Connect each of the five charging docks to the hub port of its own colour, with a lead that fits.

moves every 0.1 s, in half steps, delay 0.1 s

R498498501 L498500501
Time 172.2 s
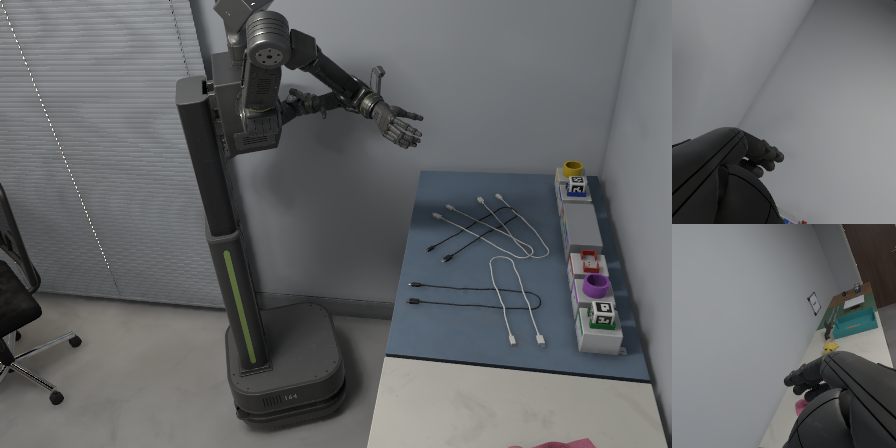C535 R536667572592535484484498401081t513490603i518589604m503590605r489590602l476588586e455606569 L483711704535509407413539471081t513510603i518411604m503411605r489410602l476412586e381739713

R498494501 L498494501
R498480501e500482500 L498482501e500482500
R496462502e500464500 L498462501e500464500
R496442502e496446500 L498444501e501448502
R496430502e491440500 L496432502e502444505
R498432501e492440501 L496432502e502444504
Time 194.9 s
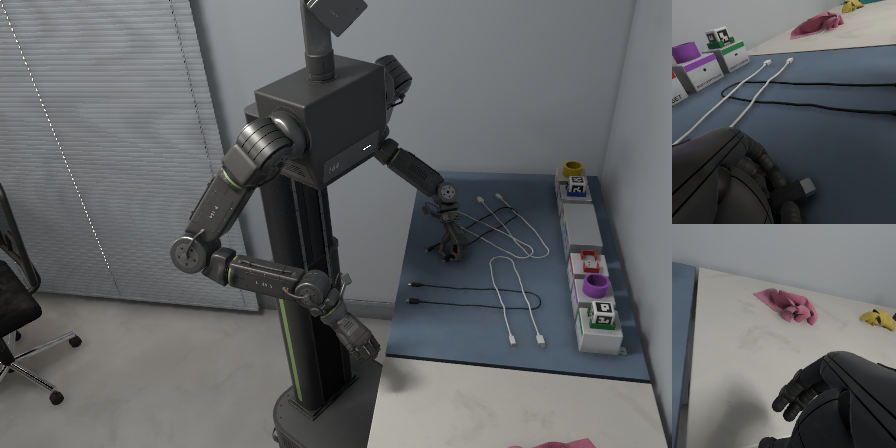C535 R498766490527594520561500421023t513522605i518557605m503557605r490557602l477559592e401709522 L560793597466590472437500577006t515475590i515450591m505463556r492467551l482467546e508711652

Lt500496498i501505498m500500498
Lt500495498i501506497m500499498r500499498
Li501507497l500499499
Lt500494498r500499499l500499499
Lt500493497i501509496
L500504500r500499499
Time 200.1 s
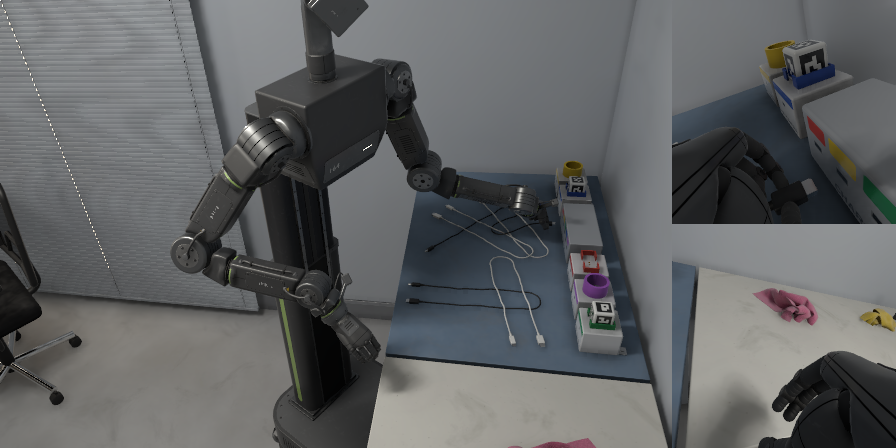C535 R498766490527594520561500421023t513522605i518557605m503557605r490557602l477559592e401709522 L640785622544590492478502402006t515475590i516450592m505462552r491464547l482465543e544723614

hold
hold
hold
L507496496501498502500
L515494490501494502500
L520492487501494504500
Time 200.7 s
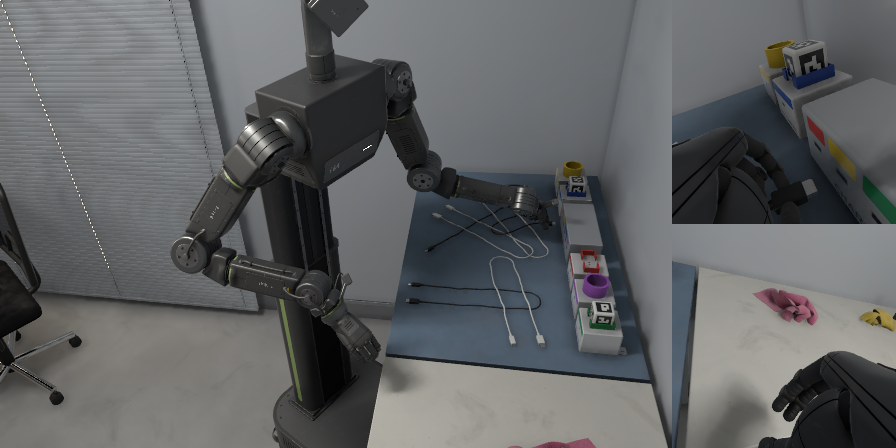C535 R498766490527594520561500421023t513522605i518557605m503557605r490557602l477559592e401709522 L640785622543590492478502402005t514475590i516450592m505462552r491464547l482465543e545723614

L517494490501494504500
L512496495501496502500
hold
hold
hold
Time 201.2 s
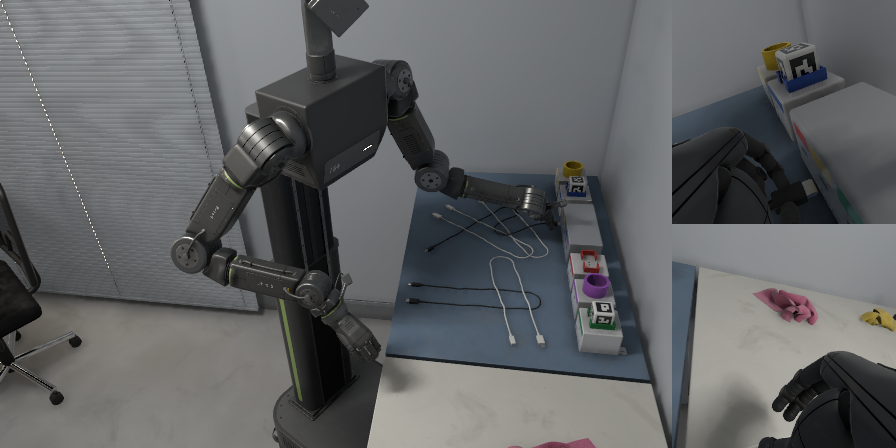C535 R498766490527594520561500421023t513522605i518557605m503557605r490557602l477559592e401709522 L643784621542591494482502402005t514475590i516450592m505462552r491464547l482465543e549722611

L498498499
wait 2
Lt501494498i500507496
hold
L498498501
hold
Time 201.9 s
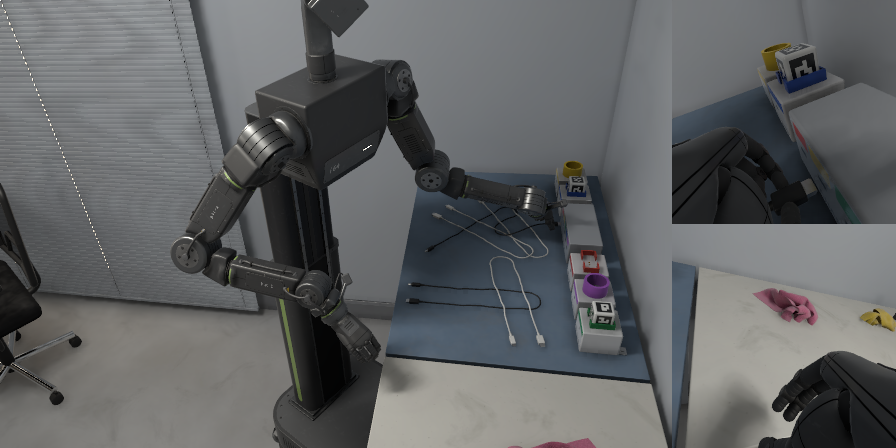C535 R498766490527594520561500421023t513522605i518557605m503557605r490557602l477559592e401709522 L643784620542591494482502402006t515475591i515451592m505462552r491464547l482465543e550722611

hold
L502498501500506500500
L504498499500510500500
L507498498
L507498498
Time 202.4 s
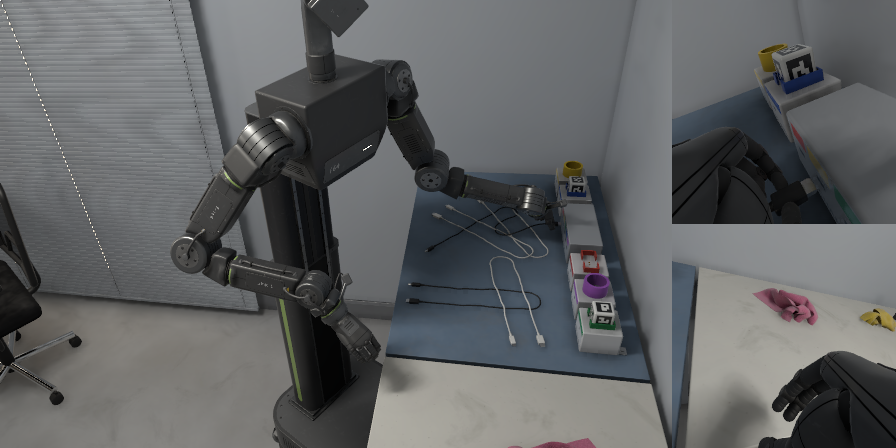C535 R498766490527594520561500421023t513522605i518557605m503557605r490557602l477559592e401709522 L644784620541591493479502402006t515475591i515451592m505462552r491464547l482465543e549722611

L506498500
L506498500
L506500500
L506498500
L504498499
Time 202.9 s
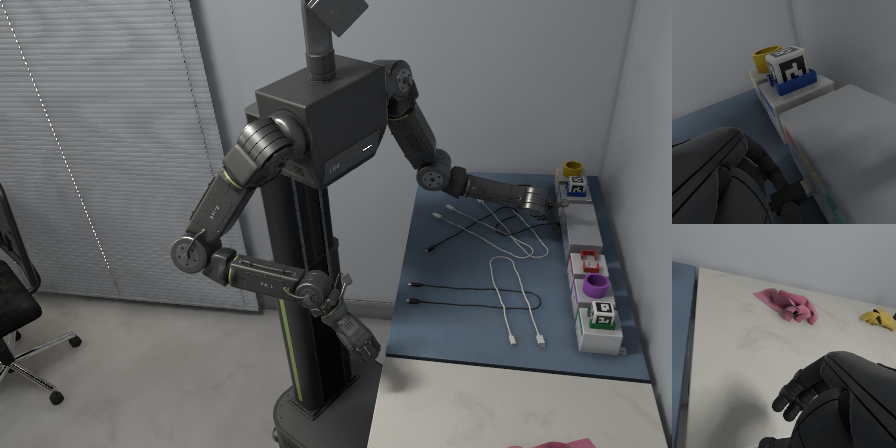C535 R498766490527594520561500421023t513522605i518557605m503557605r490557602l477559592e401709522 L645784620541591493478502403006t515475591i515451592m505462552r491464547l482465543e551721611

Lt501493497
Lt502492496i502508495
Lt502490496i502510494
Lt502489495i502511493
Lt501488495i502512493
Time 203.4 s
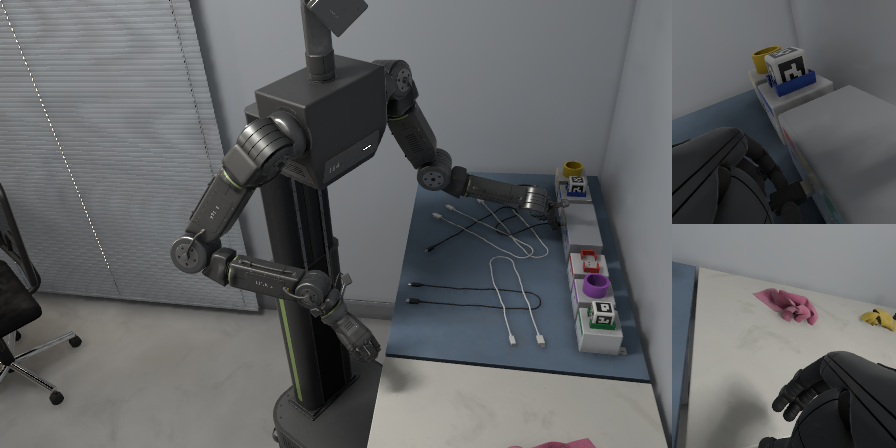C535 R498766490527594520561500421023t513522605i518557605m503557605r490557602l477559592e401709522 L645784620541591493478502403006t515475591i515451592m505462552r491464547l482465543e551721611

Lt502486494i503513492
hold
Lt502485493i501515491m500500501
Lt503478487i505520485r500500501
Lt503476485i505521483
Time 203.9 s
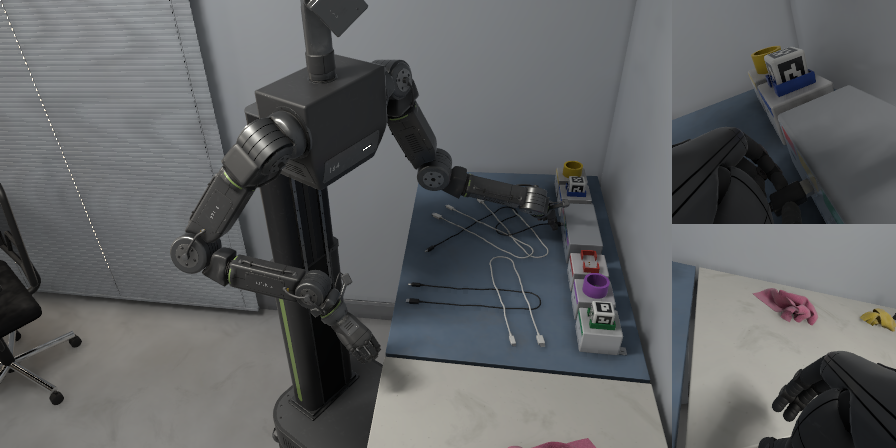C535 R498766490527594520561500421023t513522605i518557605m503557605r490557602l477559592e401709522 L645784620541591493478502403005t515475591i515451592m505462553r491464547l482465543e551721611

L504500499t503475484i505523482
L506500500
L509498498r500500499
L511498499
L511498497
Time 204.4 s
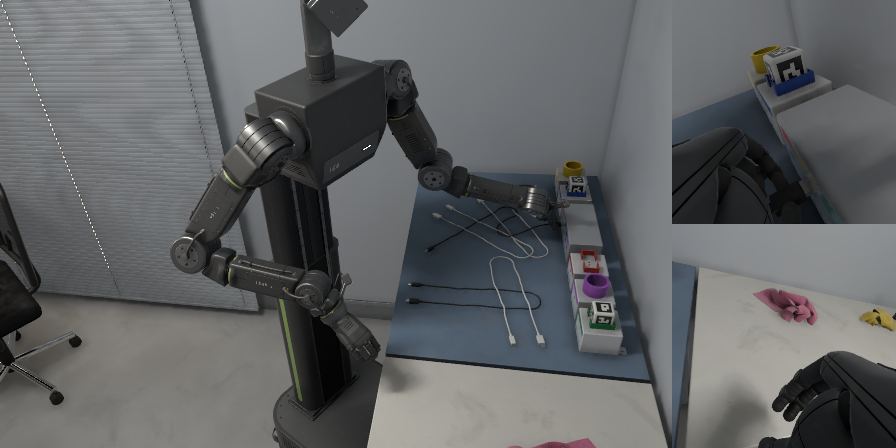C535 R498766490527594520561500421023t513522605i518557605m503557605r490557602l477559592e401709522 L646785620541591493478502403005t515474591i515451592m505462553r491464547l482465543e552721611

L513498497
L513498497
L511498497
hold
hold
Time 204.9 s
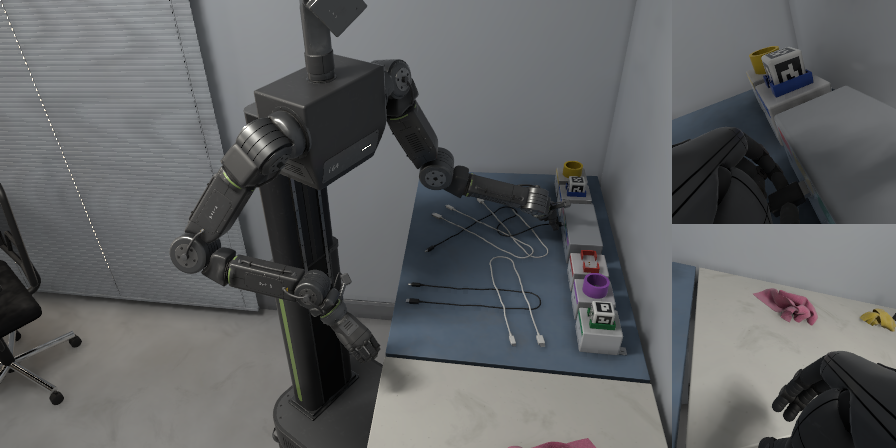C535 R498766490527594520561500421023t513522605i518557605m503557605r490557602l477559592e401709522 L646784620541591493478502402005t513474591i515451592m505462553r491464547l482465543e553720611

L512498495t506473481i506524480
L514498493t506472479i506525478
L516496494
L521496493
L522498494
L520498495
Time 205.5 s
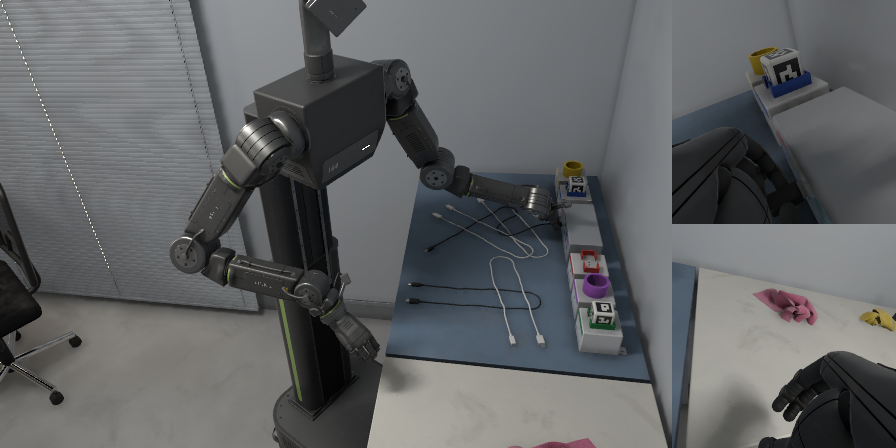C535 R497766490527594520561500421023t513522605i518557605m503557605r490557602l477559592e401709522 L647784619541591493478502402004t513473591i515450592m505462553r491464547l482465543e554720610

L518498496
L516498496
Li507526477
hold
hold
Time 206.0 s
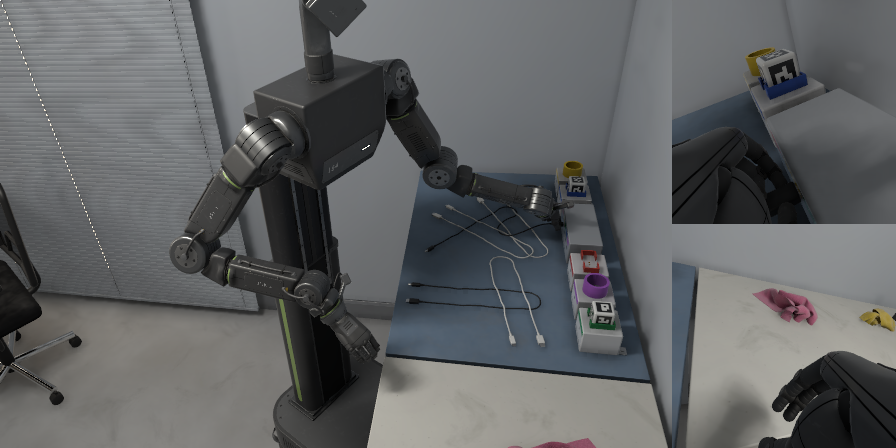C535 R497766490527594520561500421023t513522605i518557605m503557605r490557602l477559592e401709522 L648784619541591493478502402004t512473590i515450592m505462553r491464547l482465543e556719609

L504498499t504485492i503516491
L498498501t500501500i500501500
Li500499500
Lt500502500i499498500
Lt501502500i500498500
L496500501t500503500i500498500
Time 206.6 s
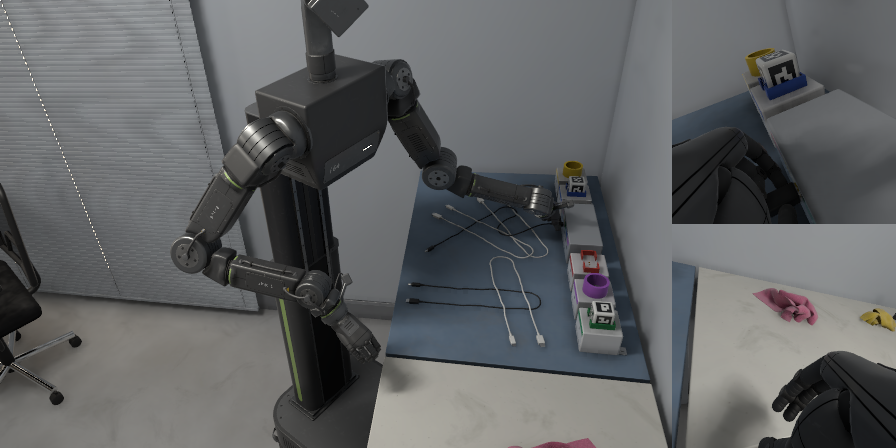C535 R498766490527594520561500421023t513522605i518557605m503557605r490557602l477559592e401709522 L648784619541591493478502403007t512475591i515448593m505462553r491464547l482465543e554720610

Lt501505500i500494499m500501503r500501503l500501502
Lt501503500i499495499m500501506
Li499497499m500501506r500502506l501502505
Lt501500500m500500505r500500503l500500503
L492488498t501501500i500499500m500500504r500500503l500500503
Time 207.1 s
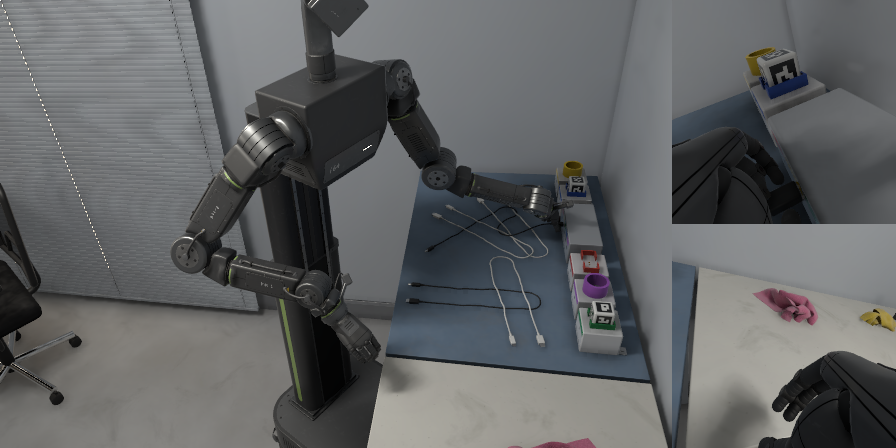C535 R498766490527594520561500421023t513522605i518557605m503557605r490557602l477559592e401709522 L648784619541591493478502403014t513479591i514442592m505464559r491466552l482467547e554720610

L483466495
L466450478500508500500r500500502
L450442449500524500500l501500501e424526521
L439450417500538500500e422524535
L436466392498548499500r500501501e431518539
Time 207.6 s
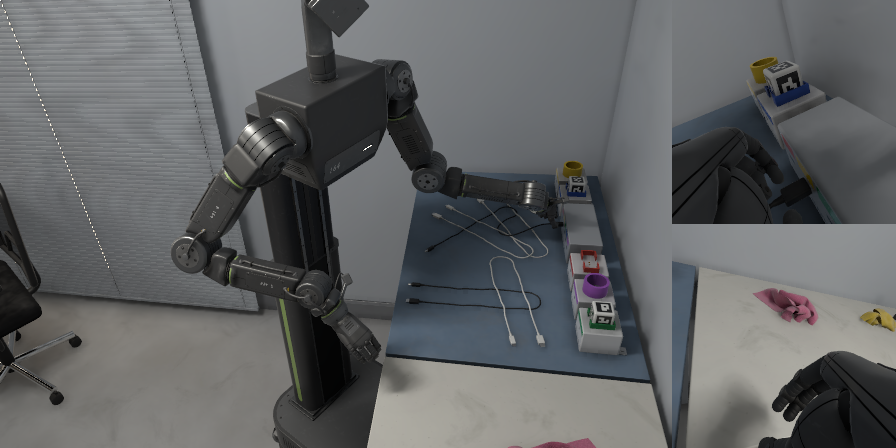C535 R498766490527594520561500421023t513522605i518557605m503557605r490557602l477559592e401709522 L642776613540591489469502405015t514480591i514441592m505464562r491465554l482466549e544723613

L438482378498550499500l500501501e449508542
L442494370498552499500e463504531
L444498369498552499500e470504519
L445500367498554501500e474506505
L445500367498554501500e478506498
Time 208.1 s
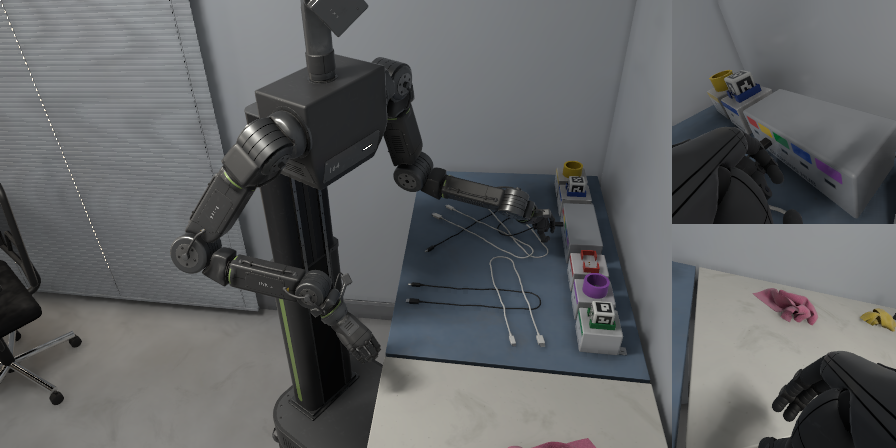C535 R498766490527594520561500421023t513522605i518557605m503557605r490557602l477559592e401709522 L632774590536591477442502419015t514480591i514441592m505464562r491466555l482467550e537725618

L445500367498554501500e486502496
L445500367496552501500e498500499
L444500369496552501500e503500497
L446500369498552499500e516498496
L446500369498554499500e520498489
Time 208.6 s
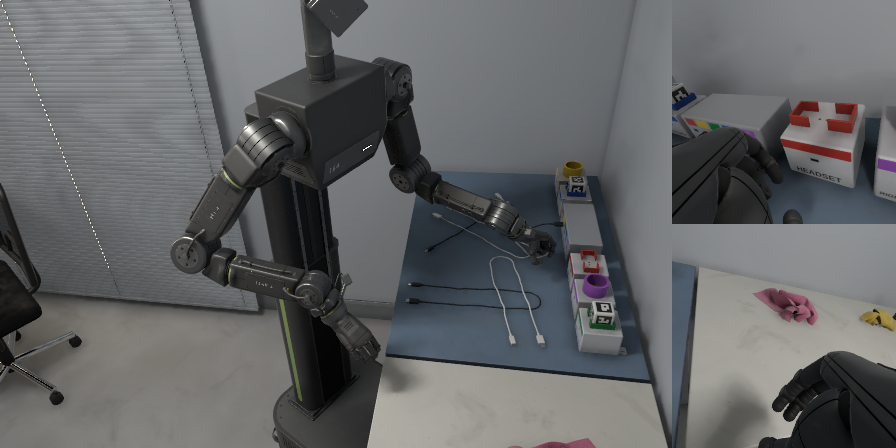C535 R498766490527594520561500421023t513522605i518557605m503557605r490557602l477559592e401709522 L621774564525590465417501444015t514480591i514441592m505464562r491466555l482467550e534725617

L447500368498554501500e522498481
L447500368498554501500e522498471
L447504368498552501500e524498463
L449508368498552501500
L454518378498550501500
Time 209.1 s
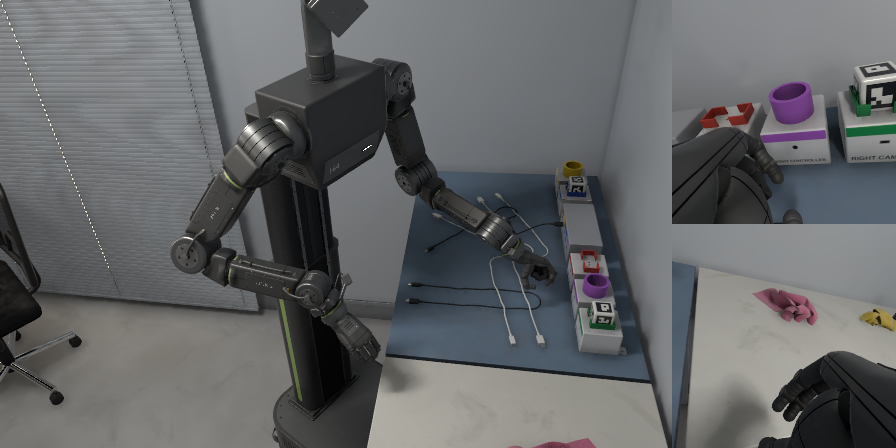C535 R498766490527594520561500421023t513522605i518557605m503557605r490557602l477559592e401709522 L610775537511590458403501476015t514480591i514441592m505464562r491466555l482467550e538725612

L462528394498544501500
L474536418498534501500e538488460
L486538444e536488468
L494532469e527490476
L497520487
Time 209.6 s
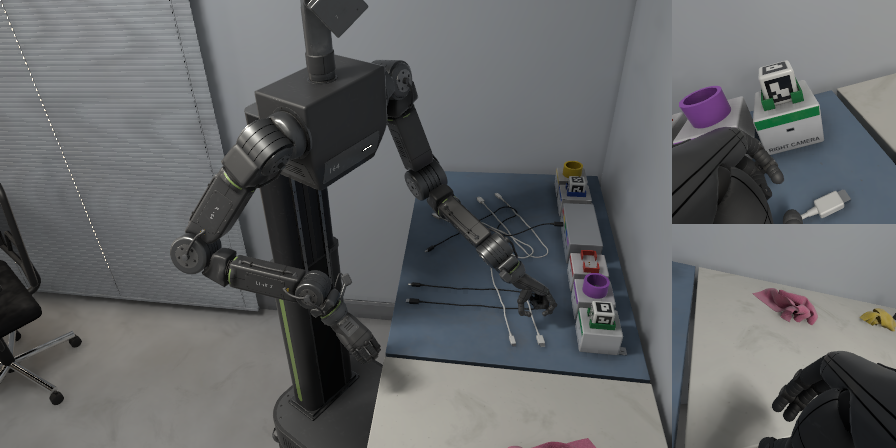C535 R498766490527594521561500421023t513522605i518557605m503557605r490557602l477559592e401709522 L604781519500590456400500500015t514480591i514441592m505464562r491466555l482467550e545723603

hold
hold
hold
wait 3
L501498502
L501498504
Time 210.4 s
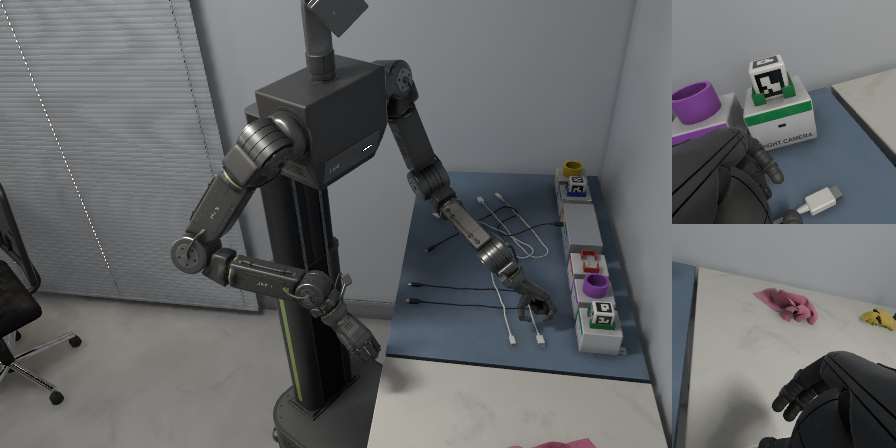C535 R498766490527594521561500421023t513522605i518557605m503557605r490557602l477559592e401709522 L604783518499590456400499501015t514480591i514441592m505464562r491466555l482467550e546723602

hold
hold
hold
L501510496
L503522488501502498500
L505538481
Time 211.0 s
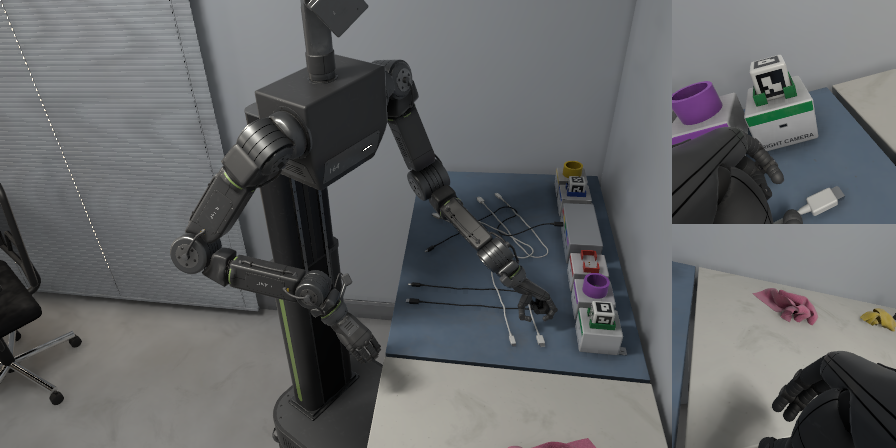C535 R498766490527594521561500421023t513522605i518557605m503557605r490557602l477559592e401709522 L604783518499590456400499501015t514480591i514441592m505464562r491466555l482467550e546723602

L506546477
L504544478500502500500
L503536482
L499524489
L498514493
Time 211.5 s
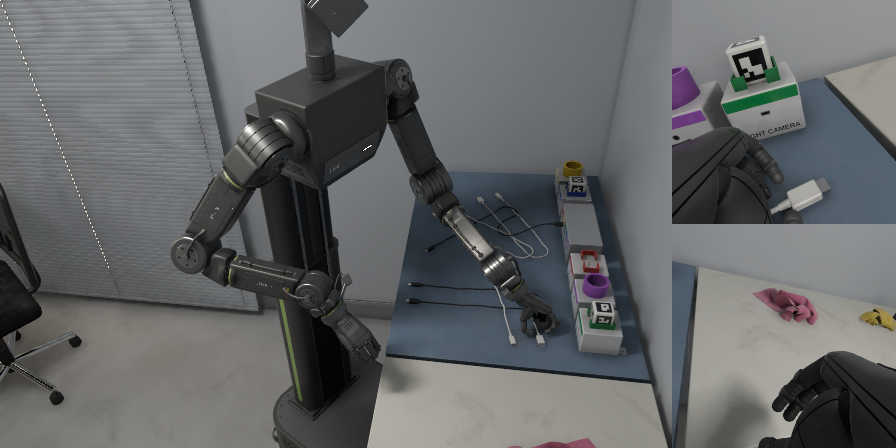C535 R498766490527594521561500421023t513522605i518557605m503557605r490557602l477559592e401709522 L605791513499590456400500502015t514480591i514441592m505464562r491466555l482467550e547721592

hold
L500502500
hold
hold
hold
L499500502
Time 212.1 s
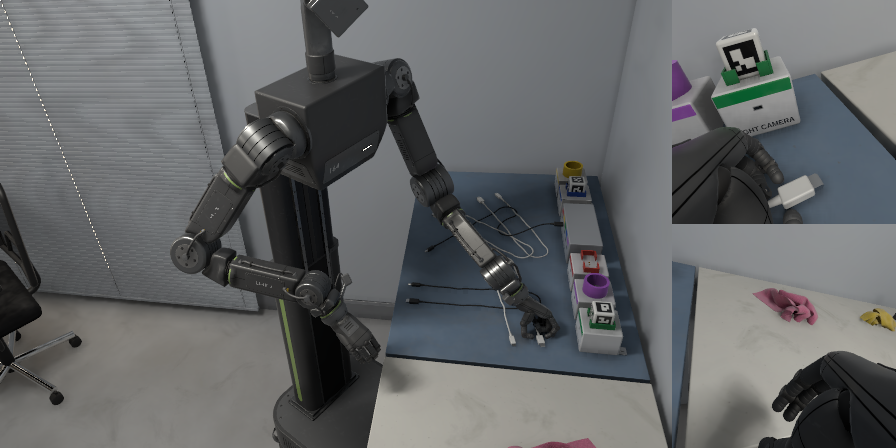C535 R498766490527594521561500421023t513522605i518557605m503557605r490557602l477559592e401709522 L605793513499590456400500502015t514480590i514442591m505464562r491466555l482467550e547721591

hold
L499502502i500499500
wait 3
Lt500497500i500502500
Lt500495500i500505500
hold
Li500504500
Li501505500
Lt500498500
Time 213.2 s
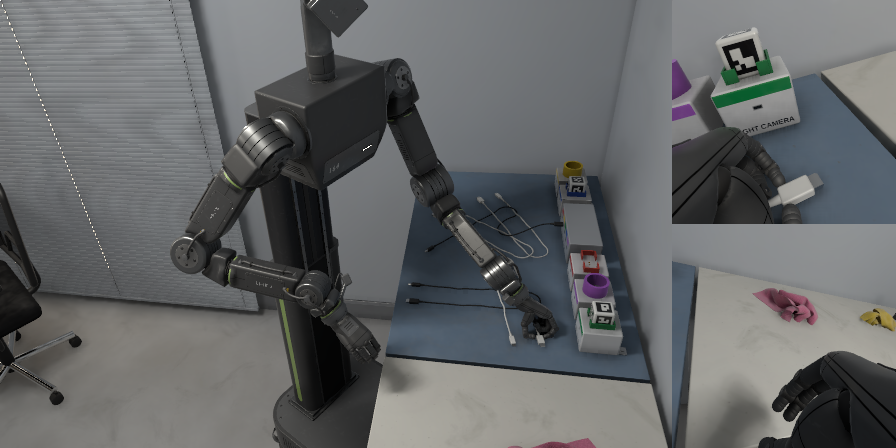C535 R498766490527594521561500421023t513522605i518557605m503557605r490557602l477559592e401709522 L605793513499590456400500502008t515476590i515446591m505464562r491466555l482467550e547721591

Lt500498500i501505500
L499502502t499500500i500501500
Lt500497498i500503498m500500499r500500499l501500499
Lt500493497i501506496m500500497r500500497l501500498
Li501507496
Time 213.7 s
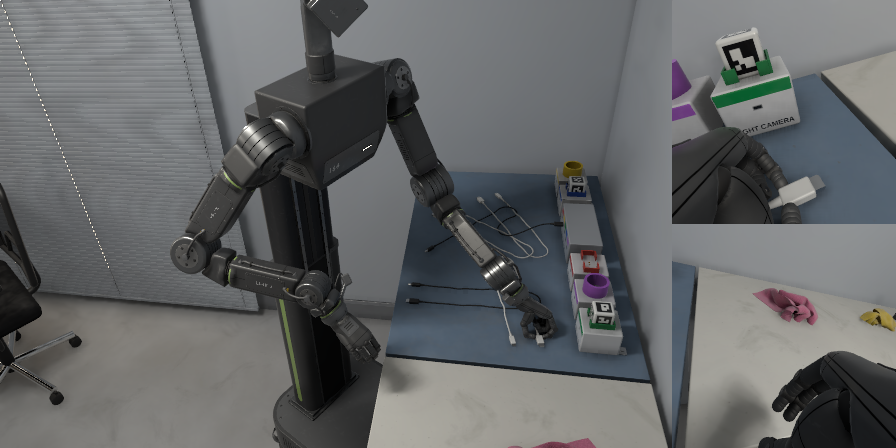C535 R498766490527594521561500421023t513522605i518557605m503557605r490557602l477559592e401709522 L605793513499590456400500502006t515475590i515450591m505464562r491466555l482467550e547721590

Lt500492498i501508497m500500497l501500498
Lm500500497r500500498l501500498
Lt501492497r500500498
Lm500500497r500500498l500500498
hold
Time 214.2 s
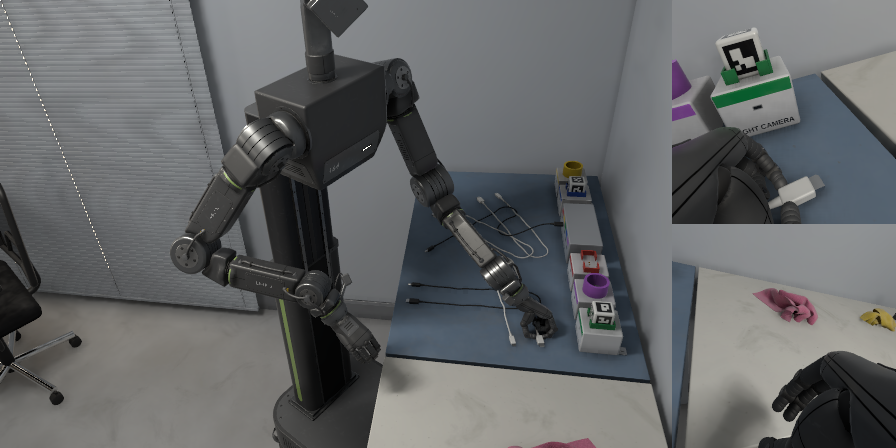C535 R498766490527594521561500421023t513522605i518557605m503557605r490557602l477559592e401709522 L605793513499590456400500502005t515474590i515450591m505464557r492466551l483467547e547721590

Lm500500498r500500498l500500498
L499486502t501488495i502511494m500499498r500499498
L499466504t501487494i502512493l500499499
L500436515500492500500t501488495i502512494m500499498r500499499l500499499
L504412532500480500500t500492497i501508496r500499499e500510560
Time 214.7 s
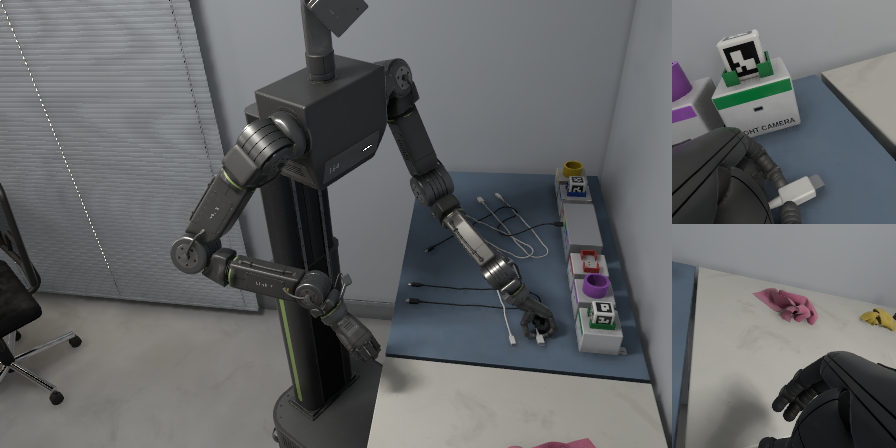C535 R498766490527594521561500421023t513522605i518557605m503557605r490557602l477559592e401709522 L605792513499590456400500502005t515474590i515450592m505463554r492466549l482467544e547721592

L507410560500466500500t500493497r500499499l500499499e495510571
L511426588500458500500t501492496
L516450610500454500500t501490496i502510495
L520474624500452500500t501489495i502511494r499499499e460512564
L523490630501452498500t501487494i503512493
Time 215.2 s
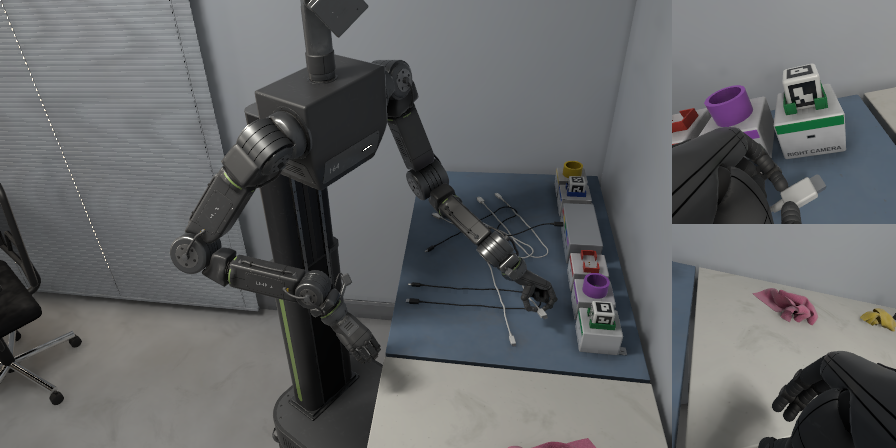C535 R498766490527594521561500421023t513522605i518557605m503557605r490557602l477559592e401709522 L608776527509590457402500479005t515474591i515450592m505462553r492465548l482465543e543724607

L522500634501452498500t501486493i503513492l500499500
L522504634501452498500
L524506635501452498500
L524506635502450501500
L524506635502450501500e477498539
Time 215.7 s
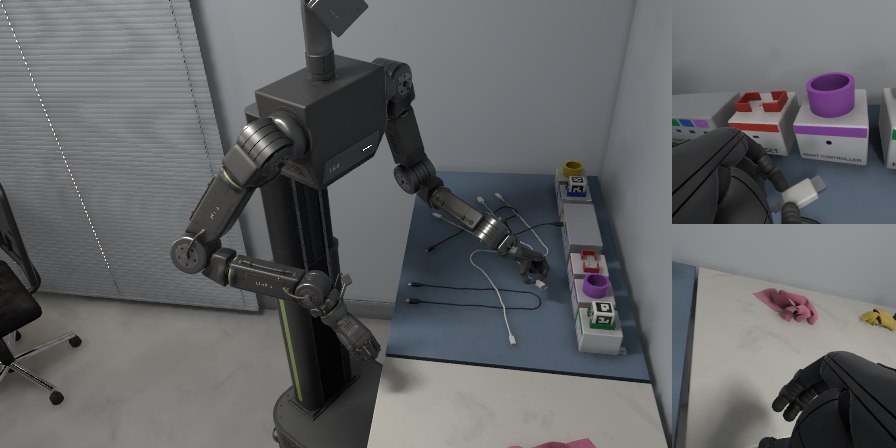C535 R498766490527594521561500421023t513522605i518557605m503557605r490557602l477559592e401709522 L612776550521590462412500452005t515474591i515450592m505462553r491464547l481465543e537725615

L522506632502450501500e482498537
L522506632502450499500e484496535
L522506632502452499500
L524504633502452499500
L524506633502452499500
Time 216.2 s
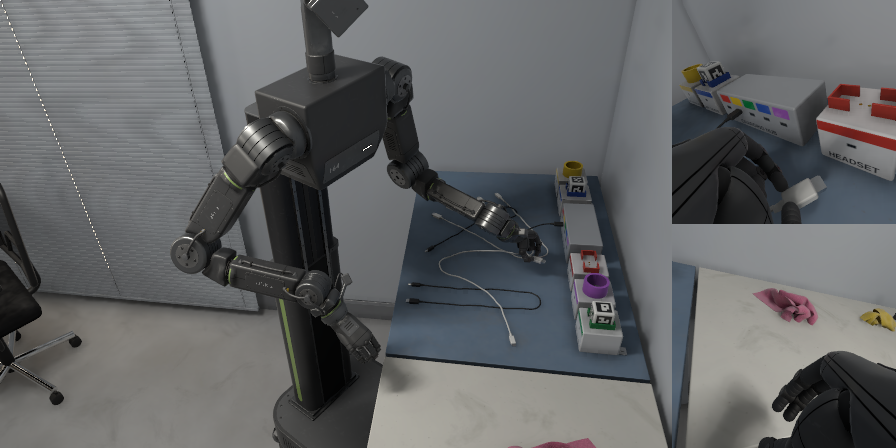C535 R498766490527594520561500421023t513522605i518557605m503557605r490557602l477559592e401709522 L617777576532590471433500426005t515474591i515450592m505462553r491464547l481465543e533725623

L527506632501452498500
L530510628502452501500e511494513
L539514623502452501500e528494505
L553520603502454501500
L561526574500460500500
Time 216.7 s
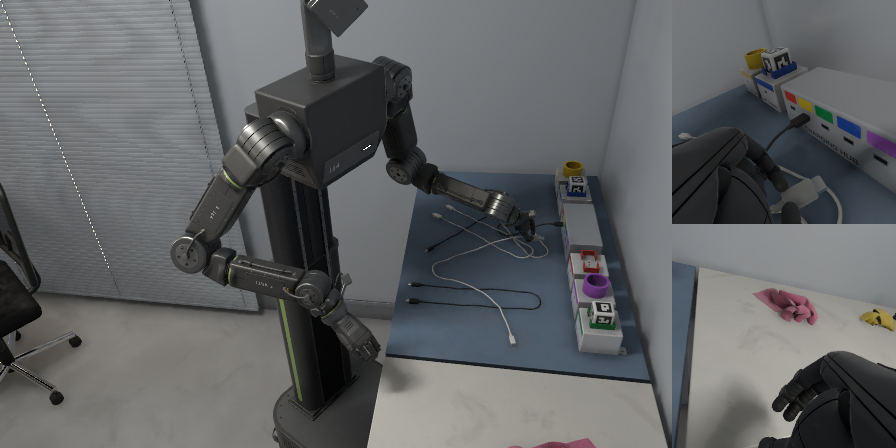C535 R498766490527594520561500421023t513522605i518557605m503557605r490557602l477559592e401709522 L623779602540590483460501408005t515474591i515450592m505462553r491464547l481465543e533724626

L561526543500470500500
L553524518
L538516504
hold
hold
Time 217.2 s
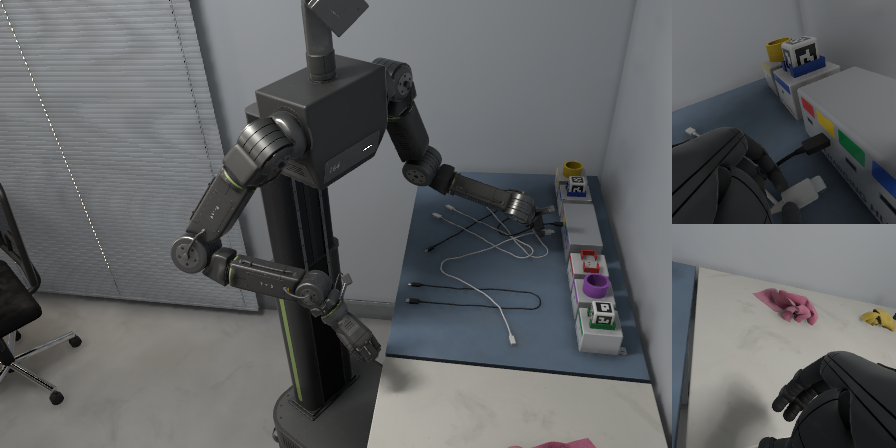C535 R498766490527594520561500421023t513522605i518557605m503557605r490557602l477559592e401709522 L635784612542590491478501402005t515474591i515450592m505462553r491464547l481465543e545722620

Lt501490495i502509495
Lt500493497i501506497
L500500500
Lt501493497
hold
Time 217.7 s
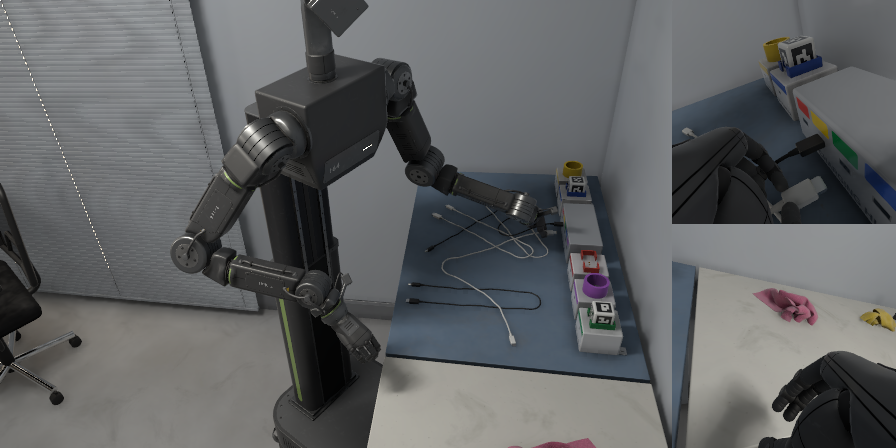C535 R498766490527594520561500421023t513522605i518557605m503557605r490557602l477559592e401709522 L635785612542590491478501402006t514474591i515450592m505462553r491464547l481465543e545722620

L499498502500498500500
L508496502497500503500
L518492503493500504500
L522492502490500506500
L521492499490500506500
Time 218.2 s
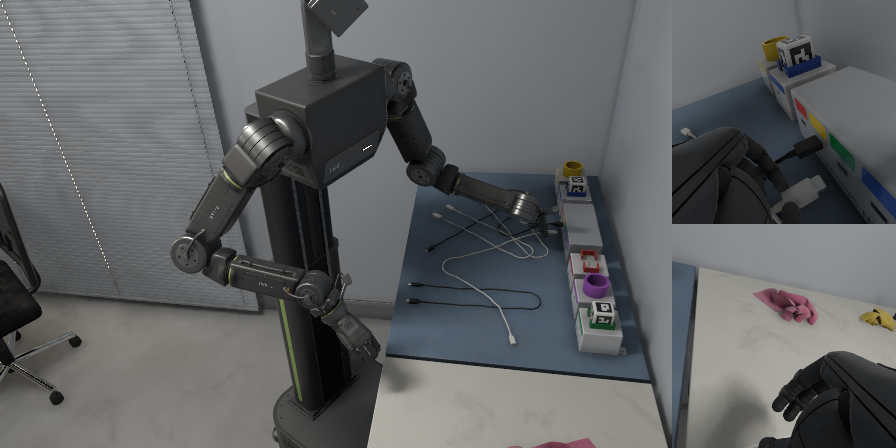C535 R498766490527594520561500421023t513522605i518557605m503557605r490557602l477559592e401709522 L637784612541591490479499402006t515474591i515450592m505462553r491464547l481465543e546722619

L515494500
hold
hold
hold
hold
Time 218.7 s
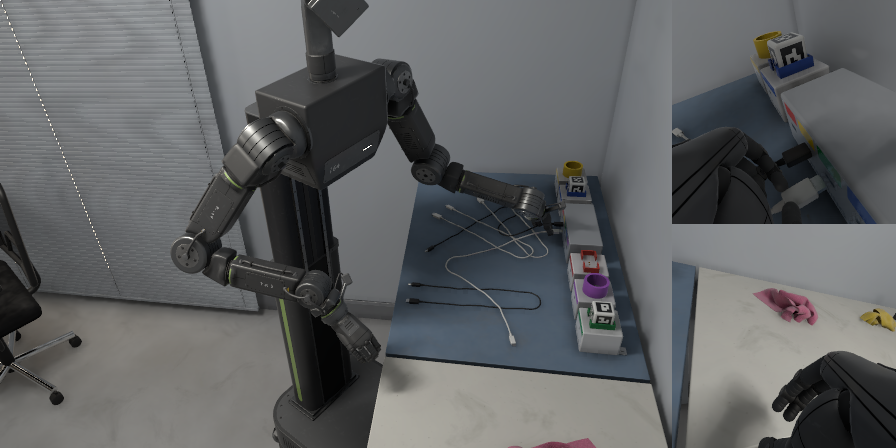C535 R498766490527594520561500421023t513522605i518557605m503557605r490557602l477559592e401709522 L640784612538591487479495402006t515474591i515450592m505462553r491464547l481465543e549721619

hold
hold
L496500499
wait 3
L502498501500506500500
L504498501500508500500
L506496502500508500500
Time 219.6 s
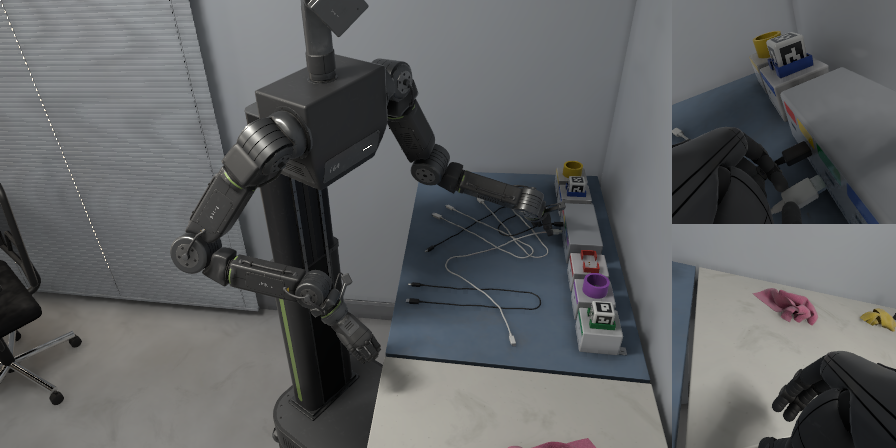C535 R498766490527594520561500421023t513522605i518557605m503557605r490557602l477559592e401709522 L640784611538591486478495403006t515474591i515450592m505462553r491464547l481465543e549721619

L506498500
L506498500
L507498498
L506498500
L506498500
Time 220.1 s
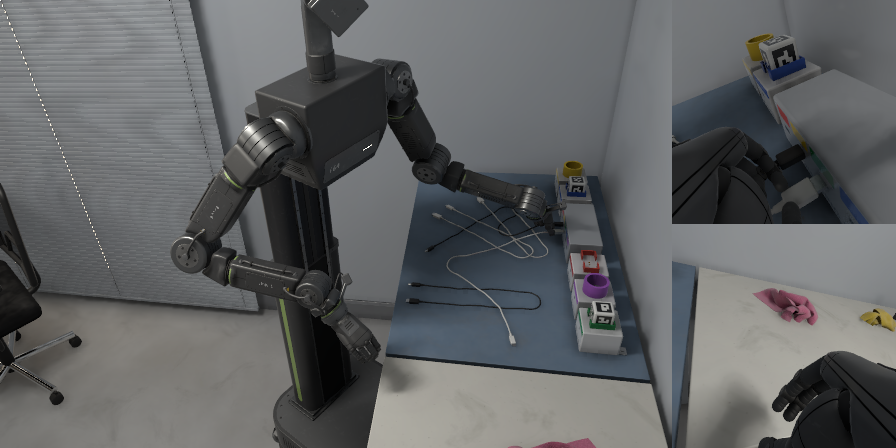C535 R498766490527594520561500421023t513522605i518557605m503557605r490557602l477559592e401709522 L641784611538591485475495403006t515474591i515450592m505462553r491464547l481465543e550721619

hold
Lt500492496
Lt501491495i502508496
Lt501489494i502509495
Lt501488494i502510495
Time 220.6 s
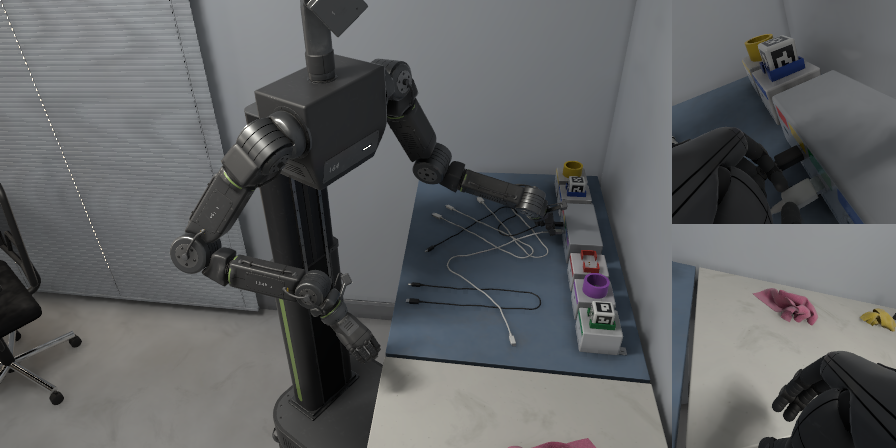C535 R498766490527594520561500421023t513522605i518557605m503557605r490557602l477559592e401709522 L641784611538591485475495403005t515474591i515450592m505462553r491464547l481465543e551720619

Lt501487493i502511493
Lt502482490i503516490
L504500499t502481489i503517489
L506500500t502480489i504518489
L509500498t502480488
L511500499
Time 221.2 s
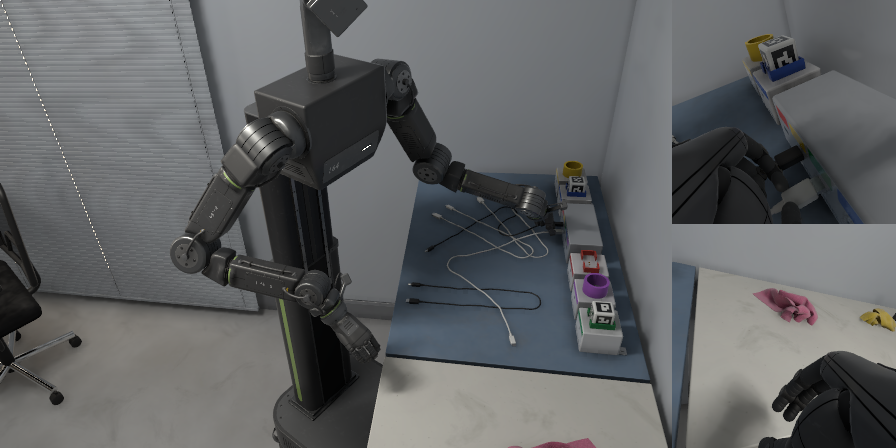C535 R498766490527594520561500421023t513522605i518557605m503557605r490557602l477559592e401709522 L641783611538591485475495403005t515474591i515451592m505462553r491464547l481465543e551720619

L513500497
hold
L513500497
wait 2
Lt504477484i505520485
Lt505472478i506524479
L513500499t505471477
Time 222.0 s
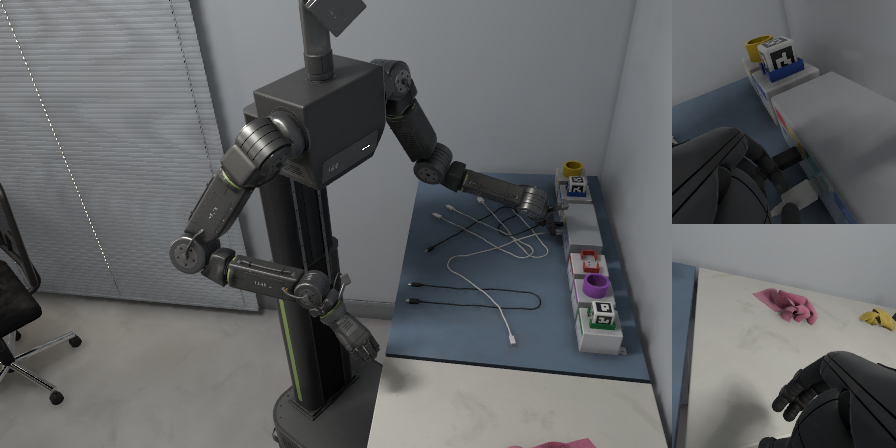C535 R497766490527594520561500421023t513522605i518557605m503557605r490557602l477559592e401709522 L642783611538591485476495403005t514475592i515451592m505462553r491464547l481465543e552720618

L515500500
L516500500
L519502499i507525478
Lt505472477i507525477
hold
hold
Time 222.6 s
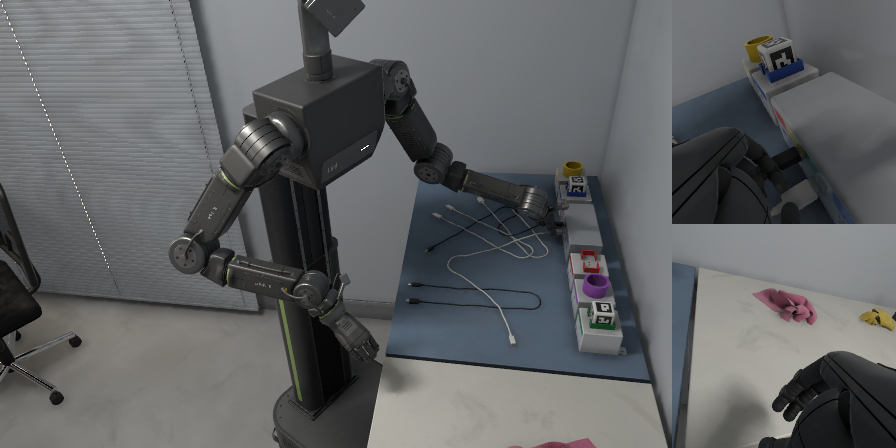C535 R497766490527594520561500421023t513522605i518557605m503557605r490557602l477559592e401709522 L642783611538591486476495403005t514474592i515451592m505462553r491464547l481465543e552720618

hold
L508500500t502483491i503515491
L499498502t500499500i500501500
L498500501t500501500i500499500
L493502502502500501500t501502500i500498500
L485504500503498497500t501503500i500497500
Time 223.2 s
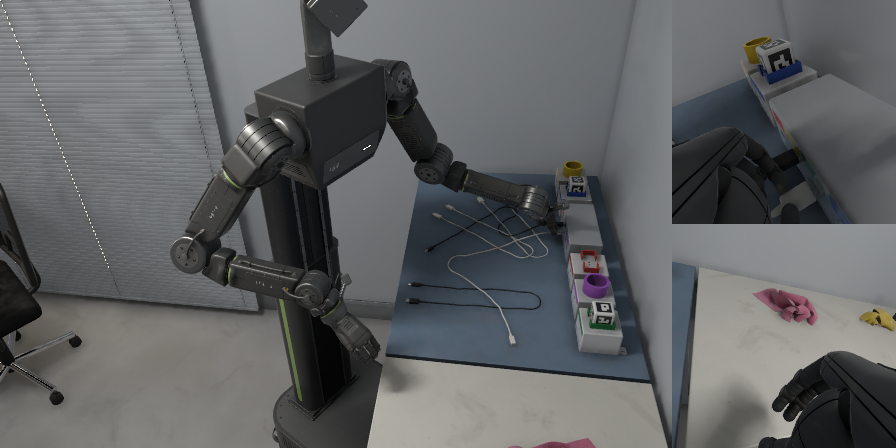C535 R498766490527594520561500421023t513522605i518557605m503557605r490557602l477559592e401709522 L643783611538591485475495403006t514475592i515451592m505462553r491464547l481465543e551720618

L481508501506496493500i499496500
L479510503506494491500t500504499i499492500m500501504r500501503l500502502
L483510502506496493500t500502499m500500505l500501503
L487506501505496495500t500500499i500497500m500500505r500501506l501502504
Lm500500505r500501504l501500502
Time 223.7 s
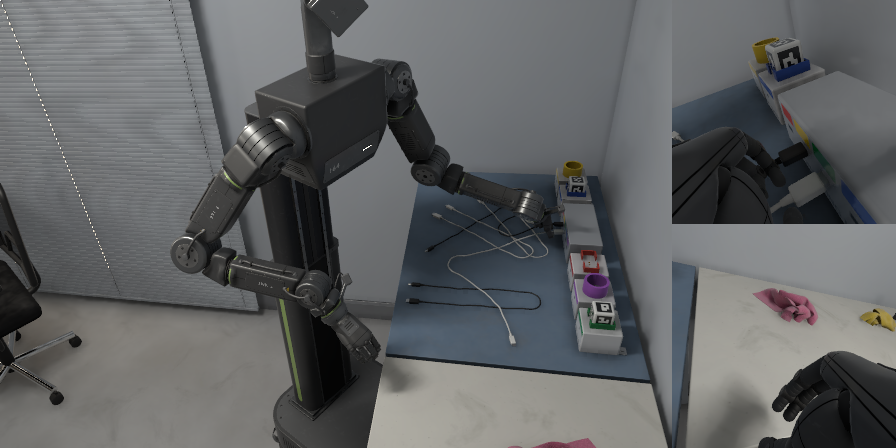C535 R498766490527594520561500421023t513522605i518557605m503557605r490557602l477559592e401709522 L640784611542590489477499403013t514479591i514444592m505463556r491465549l481466545e549721618

Li500501500m500500504r500500503l500500501
Lm500501504r500500502l500500501
Lt500499500
Lm500500501l500500501
L498500499498500499500t500495500i500505500r500501501l501501502
L499500498
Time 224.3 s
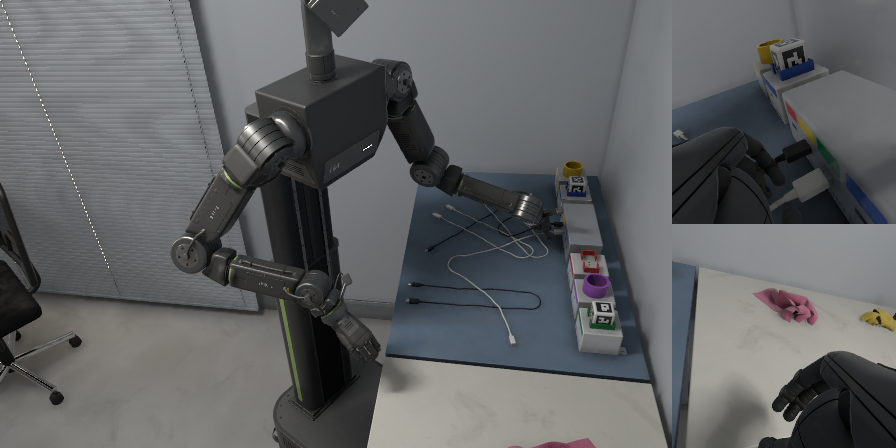C535 R498766490527594520561500421023t513522605i518557605m503557605r490557602l477559592e401709522 L639785611543590491478501402011t514477591i515444592m505464562r491466554l481467548e548722617

Li500505500
L499500498i501506500
Lt500499500i501506500
Lt500498500i501506500
Lt500497500i500501500
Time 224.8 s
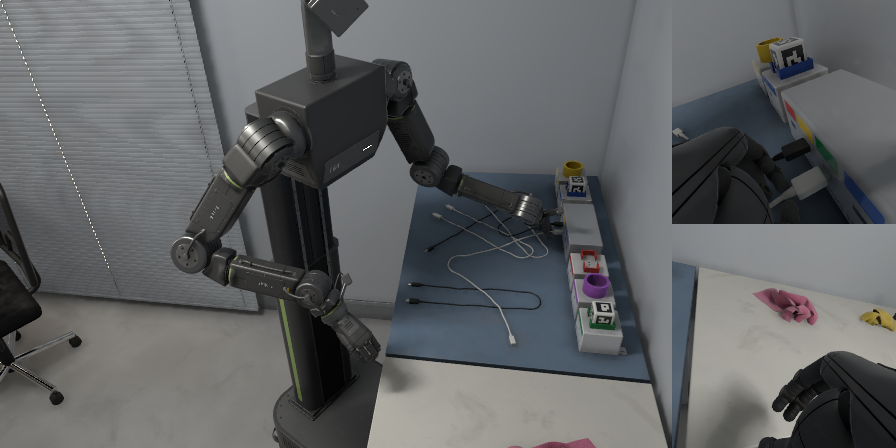C535 R498766490527594520561500421023t513522605i518557605m503557605r490557602l477559592e401709522 L639785610543590490478500402002t514473591i515452592m505463562r491467555l482468550e548722617

Lt500496499i500500499
L500498500t500496500
L502496501t500496500
L506494502t500498500
L508494500t501495497i501506497m500500499
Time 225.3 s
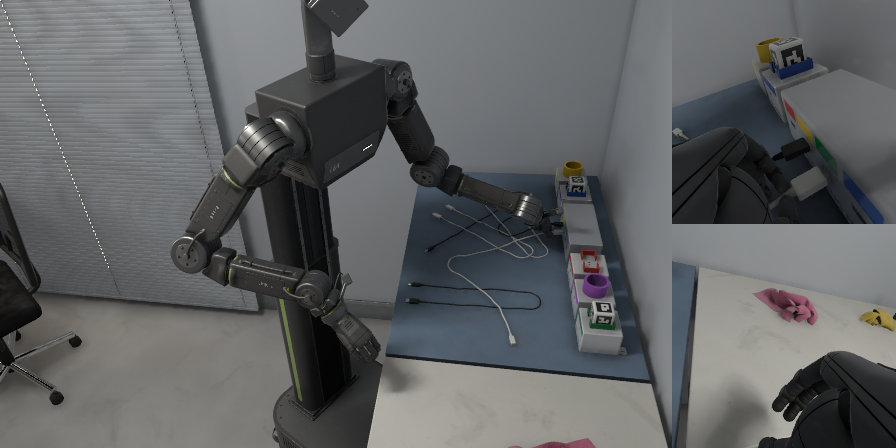C535 R498766490527594520561500421023t513522605i518557605m503557605r490557602l477559592e401709522 L639785610543590490478500402000t514468591i516453592m505463562r491467555l482468550e548722617

L511496499t501494496i501508496m500500497r500500498l500499498
L511498497t501496497i501506497
L513498497i501506497m500500497r500500497
L516498496t501495497i501507497l500500498
L518500495t502494497m500500498r500499498
